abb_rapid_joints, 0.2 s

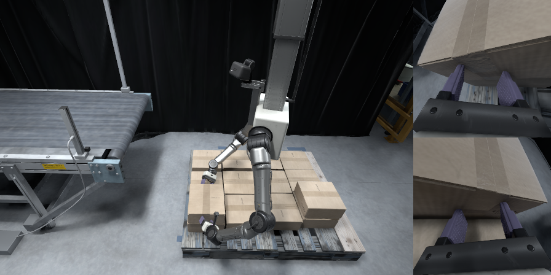R joints 17 13 -64 72 95 -28 56, 351 103 318, 7 90 -43, 79 22 57, 60. L joints -24 47 -15 79 141 -46 15, 273 383 319, 51 -74 -43, -79 -21 -57, 60. Torso joints 25. Base. Camera 65 1203 1621, 21 -77 -60, -96 -27 2
T_ROB_R: MoveAbsJ [16.9,12.7,-64.4,72.5,94.6,-28.4,56.1], vmax, fine, tool0;
T_ROB_R: g_MoveTo 60.2;
T_ROB_L: MoveAbsJ [-24.1,46.6,-15.4,79.1,140.9,-45.6,15.2], vmax, fine, tool0;
T_ROB_L: g_MoveTo 60.0;
Set_torso [25.1];
Set_base [0.0,0.0,0.0];

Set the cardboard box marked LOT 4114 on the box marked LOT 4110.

T_ROB_R: MoveAbsJ [16.9,12.7,-64.3,72.5,94.3,-28.3,56.3], vmax, fine, tool0;
T_ROB_R: g_MoveTo 60.0;
T_ROB_L: MoveAbsJ [-24.4,46.8,-15.2,79.7,140.6,-45.3,15.5], vmax, fine, tool0;
Set_base [0.2,0.1,0.0];
